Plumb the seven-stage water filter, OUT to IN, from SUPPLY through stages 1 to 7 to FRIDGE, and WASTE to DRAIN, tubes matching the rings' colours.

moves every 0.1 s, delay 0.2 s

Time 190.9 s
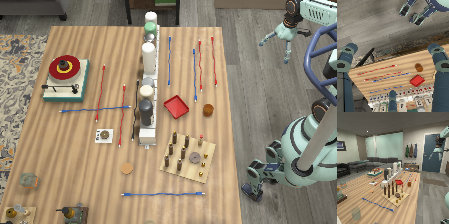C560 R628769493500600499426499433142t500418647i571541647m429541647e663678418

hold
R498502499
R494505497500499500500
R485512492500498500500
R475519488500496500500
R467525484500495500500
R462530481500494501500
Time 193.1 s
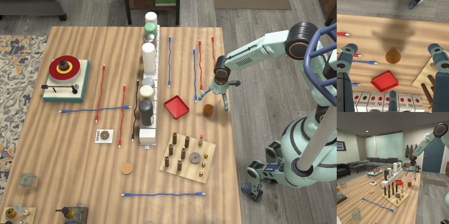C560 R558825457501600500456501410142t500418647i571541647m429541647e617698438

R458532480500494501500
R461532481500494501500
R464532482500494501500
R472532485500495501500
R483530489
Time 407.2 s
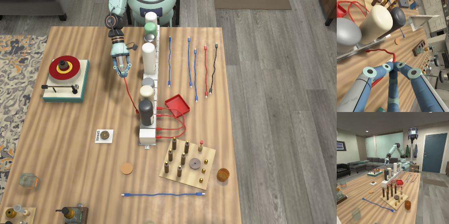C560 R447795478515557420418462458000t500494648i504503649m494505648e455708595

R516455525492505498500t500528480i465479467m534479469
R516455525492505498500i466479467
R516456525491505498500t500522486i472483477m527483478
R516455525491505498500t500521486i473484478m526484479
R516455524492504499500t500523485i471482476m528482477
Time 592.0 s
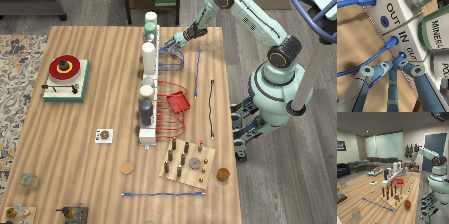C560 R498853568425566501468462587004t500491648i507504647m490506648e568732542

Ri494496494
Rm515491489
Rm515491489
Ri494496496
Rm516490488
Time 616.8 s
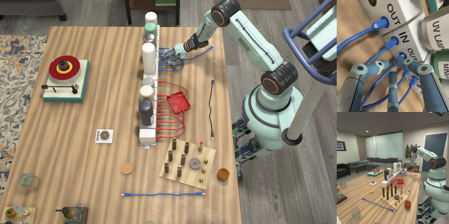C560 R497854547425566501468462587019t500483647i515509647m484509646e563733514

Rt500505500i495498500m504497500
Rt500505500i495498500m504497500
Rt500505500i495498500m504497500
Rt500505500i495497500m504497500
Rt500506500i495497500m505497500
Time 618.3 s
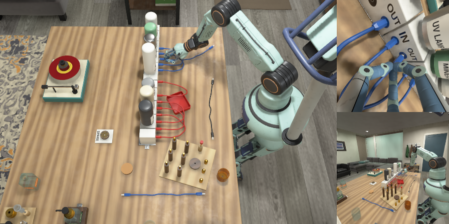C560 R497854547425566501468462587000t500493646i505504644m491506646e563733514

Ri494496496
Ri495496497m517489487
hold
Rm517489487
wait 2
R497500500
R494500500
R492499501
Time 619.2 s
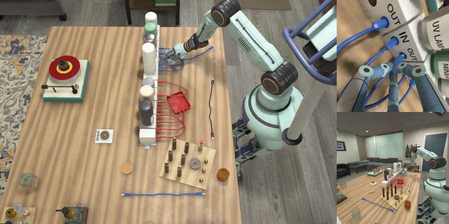C560 R497854547425566501468462587000t500493645i503503642m491506645e563733514

R490499501
R488500501
R487500500m517489487
Ri496496497
R490500500m518490486
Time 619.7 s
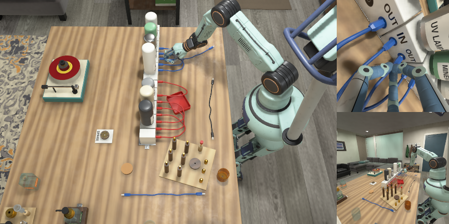C560 R495853548425567501468463587000t500493645i502503641m491506645e563733514

hold
Rm519490486
hold
R495500500
R497500500
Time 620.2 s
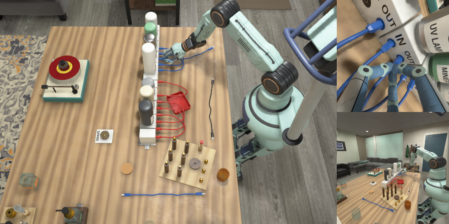C560 R494853548425567501468462587000t500493645i502503641m490505644e562734513

R498500500
R500500500
R501500500
R502500500
R502500500
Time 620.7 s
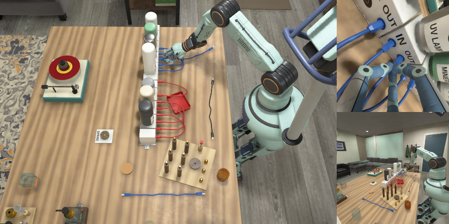C560 R495853547425566501468462587000t500493645i502503641m491505644e562733514

hold
hold
hold
R500500500t500495501i515506506m498501501
R499500500t500472501i530514506m481511502
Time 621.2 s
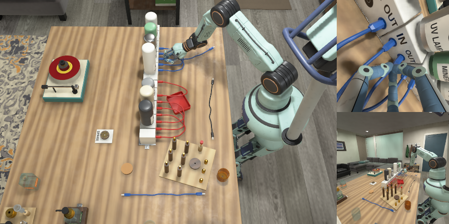C560 R495853547425566501468462587000t500493645i502503641m491505645e563733514

Rt500465500i533516505m474515501
R500499499i519510501m473516500
R500498500t500489500i506504500m487507500
R501496500m494504501
R503492500500502500500t500500501m497501501
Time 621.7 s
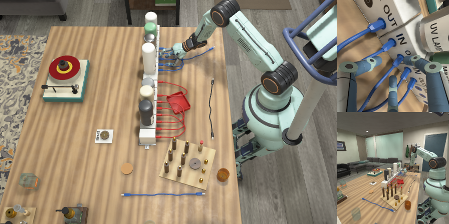C560 R495853547425566501468462587053t500464645i530517647m472517646e563733514

R504486500500504500500t500500501m498501501
R506478500499509500500t500501501m499501501
R509473502499515499500t500502501m503499501
R514474508500520499500t500503500m504498500
R519479516500524499500t500503500m504498500
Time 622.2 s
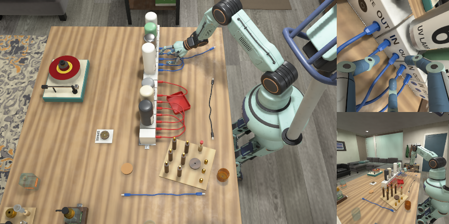C560 R497847548425566506475463589058t500462647i530517647m466519647e564727511

R524488524500525499500
R526495529499526499500
R527499531499526499500
R527500528500525499500
R528500524500526499500
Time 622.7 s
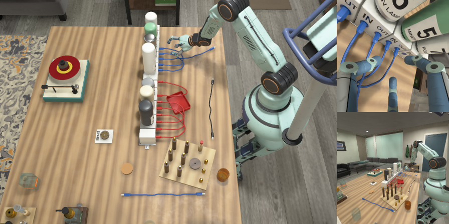C560 R508838558436568536514464592053t500466647i530517647m470517647e568716505

R528499520500526499500
R527499517499526499500
R527500516499526499500
R527500515500526499500
R528500515500527499500
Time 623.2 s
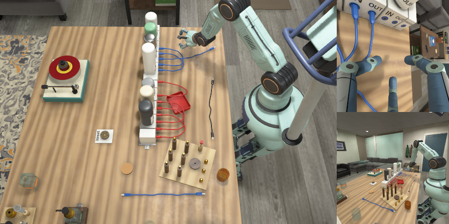C560 R524838571460569560554465576053t500466647i530517647m470517647e568714503

R526500512499526499500
R525500508499526500500
R524500504499526500500
R523499501499527500500
R522499497499526499500
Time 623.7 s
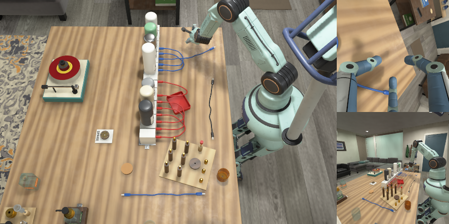C560 R539837578493571570583465543053t500466647i530517647m470517647e566715502

R521500494499526500500
R518500489499526500500
R515500484499526500500
R511503481499526500500
R508507482499526501500
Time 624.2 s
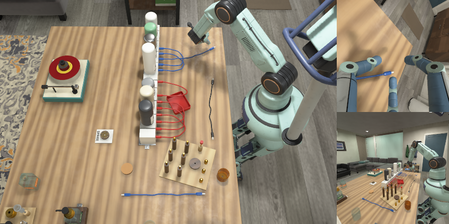C560 R552837576526572564594466500053t500466647i530517647m470517647e564717501

R505513490499526501500
R505517497499525501500
R504518501499522501500
R503515502499519500500
R502511502499513500500
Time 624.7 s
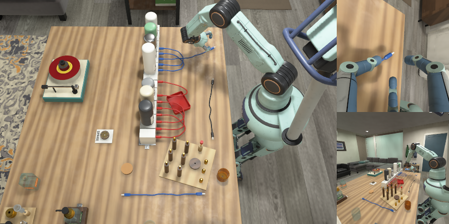C560 R557842568552574544584467457053t500466647i530517647m470517647e559725503

R501506501500507501500
hold
hold
hold
hold
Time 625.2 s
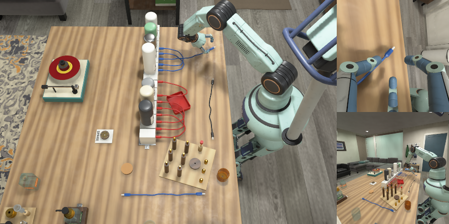C560 R558847568559574531573467440053t500466647i530517647m470517647e558732508

R501505502500499500500t500505500i495497500m505497500
R503511504500497499500
R504516505500496499500t500505500i495497500m505497500
R505520506499495500500t500505500i495497500m505497500
R505520506499495500500t500505500i495497500m505497500
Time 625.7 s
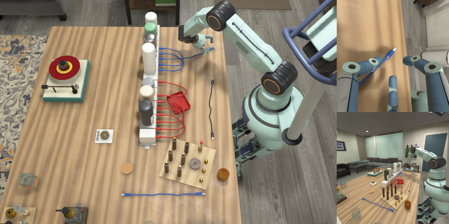C560 R559850569559574533574466442044t500470647i526515647m474515647e557734509

R504518505500496500500t500505500i495497500m505497500
R503514504t500505500i495497500m505497500
R502510502t500505500i495497500m505497500
R501506501t500505500i495497500m505497500
R500504500t500505500i495497500m505497500
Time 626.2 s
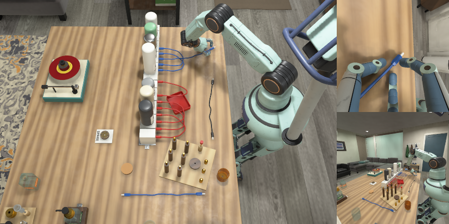C560 R561860572557574536578466447029t500478647i520511647m480511647e557740512

R500504500t500505500i495497499m505497499
Rt500504500i495497499m505497499
R501503499t500504501i495497500m505497500
Rt500503501m504497500
Rt500503501i496498500m504497500
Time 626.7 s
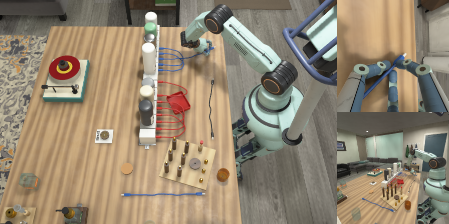C560 R561861573557574536578466447012t500487646i513507646m488508646e556742512

Rt500504501i495497500m505497500
R501502500t500505500
R501501500t500505500i495497500m506496499
R501498500t500503499i495497499m502497498
R502493500t500501499i494497499
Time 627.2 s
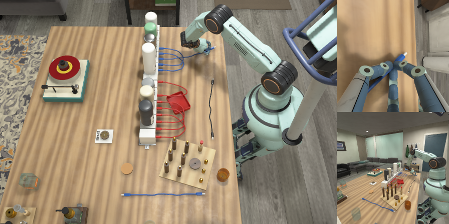C560 R561861572557574536578466447003t500491648i507504647m491507648e556742512

R501485500t500504498i497498498m505496497
R500478500t500518490i481489486m522486485
R500473500t500531478i467481467m537477466
R501471500t500538468i460477450m544473449
R500476500
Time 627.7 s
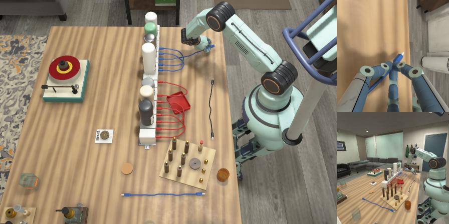C560 R561854572557574536578466447000t500492647i504503647m492506648e558737511

R500483500m542474450
R500491500
hold
hold
R501500500
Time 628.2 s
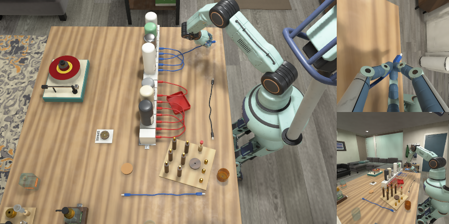C560 R561844572557574536578466447000t500493647i503503647m493506647e560729508

Rt500521486i471482471m531480472
Rt500512491i497497495m512491490
hold
Ri496497494
Ri494496493m514490489
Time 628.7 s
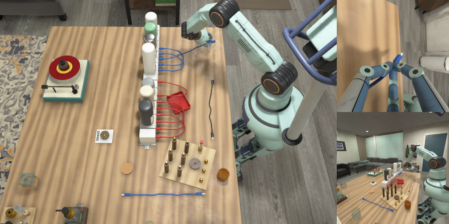C560 R561844572557574536578466447000t500492646i504503646m493505647e560729508

Rt500513492m515490488
Rm515489488
hold
Rm516488487
hold
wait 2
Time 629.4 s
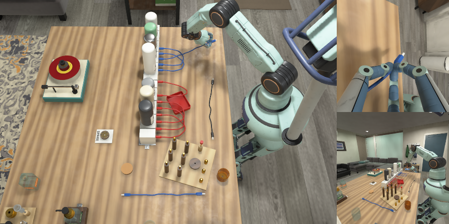C560 R561844572557574536578466447000t500493645i505504643m493507645e560729508

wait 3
R499500500500497500500
R496500500500494500500
R492500501501488499500
R488500501501483499500
R484500500501479499500
R483500500501476499500
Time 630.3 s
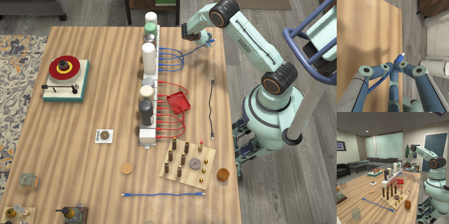C560 R559844573553574542582466455000t500494645i505504643m493507645e560728507

R483500501502474499500
R482500501502474500500
R482500501501475500500
R482500502501474499500
R482500502502474499500
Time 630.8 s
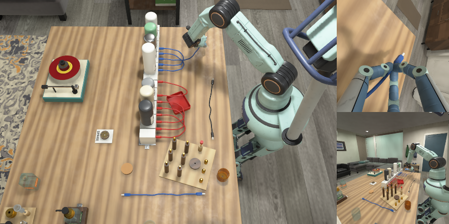C560 R550844574531571563593465494000t500494645i505504643m493507645e559723502

R483500502502475500500
R483500502502474501500
R482500502502473500500
R482500502501473500500
R482500503501474501500
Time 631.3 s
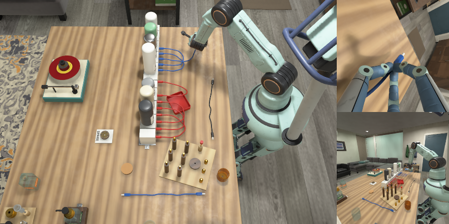C560 R539844575499569572586464536000t500494645i505504643m492507645e561720502

R482500503502474501500
R482500503502474501500
R482499503501473501500
R482499503501473501500
R482500503502474501500
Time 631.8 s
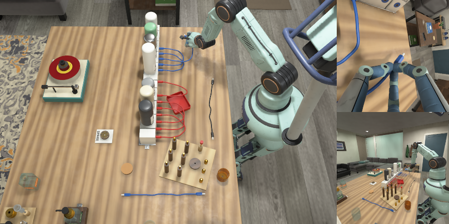C560 R529844576465567565560463571000t500494645i504504643m492507645e566720508

R481500504502474502500
R482500504501473502500
R482499505501473502500
R482500505501474502500
R481500504500473501500
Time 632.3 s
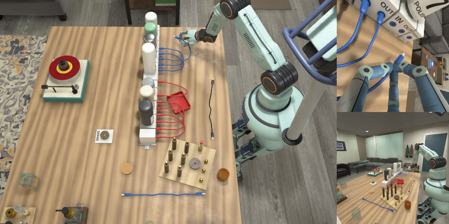C560 R518844577436565542520462590000t500494645i504504643m492507645e573724516

R483501504500475501500
R485504503500477501500
R487509502500482501500
R490514501500488501500
R493517501500494501500
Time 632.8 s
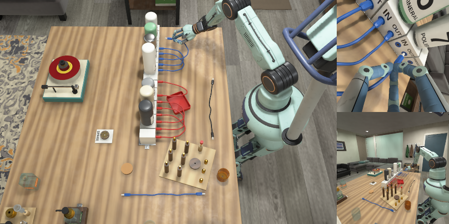C560 R508845578423563509479462590000t500494645i504504643m492507645e576734525

R496517501
R498512500
R498508500
hold
hold
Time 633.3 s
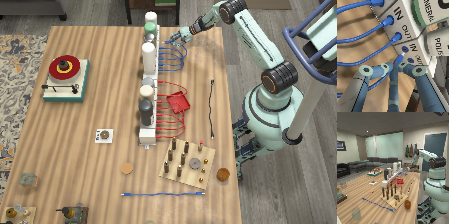C560 R505852579422562500469461587000t500494645i504504643m492507645e575745529

hold
hold
R499500499
R497499499501499501500
R495498498
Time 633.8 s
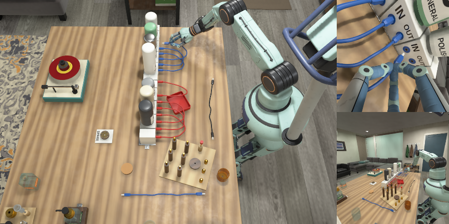C560 R504853579422562500469461587000t500494645i504504643m492507645e575746529

R495499498500499501500
R495499499500499502500
R495500500
R495501501
R495502502
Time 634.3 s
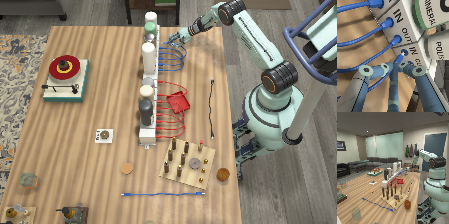C560 R502853578420560499469460586000t500494645i504504643m492507645e574746529

R496503502
R496502501
R495499500
R493498499
R491499499
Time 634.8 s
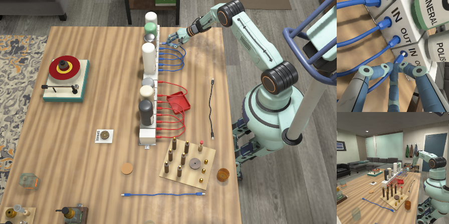C560 R500854579420560499469460586000t500494645i504504643m492507645e573748529

R490499499
R489500499m516488487
R487500500
R485500499i492494495
R484500499i487491491m517489486
